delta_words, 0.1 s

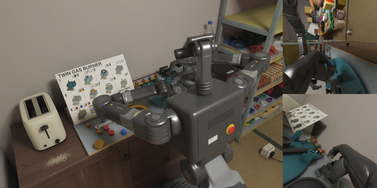R 194 739 1268, -48 86 16, -82 -51 26, 48, tips 15 15 124, 23 79 126, 6 78 125, -10 40 66, -21 39 60. L 170 755 1015, -5 71 71, -100 0 -7, 0, tips 15 -35 124, 16 -57 126, 6 -44 66, -10 -42 58, -21 -40 53. Base. Camera 847, -3 59 81, 100 5 0

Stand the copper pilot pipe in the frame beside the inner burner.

R right 0 open 1t500500500i500500500m500501500r500500500l501500500 L left 1 up 1 away 1 tipnear 1 tipright 1 open 1t500493498i501506498m500500501r500500500l501501500 B500500500
